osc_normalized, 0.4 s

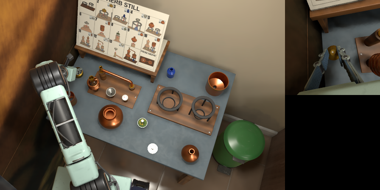R 604 277 59, 52 -5 -85, -9 -100 0, 29. Base. Camera -2 -159 1416, 36 6 -93, 16 -99 0

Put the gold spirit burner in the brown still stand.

[0.006, 0.001, -0.028, 0.000, 0.000, 0.000, 0.58, 0.000, 0.000, 0.000]
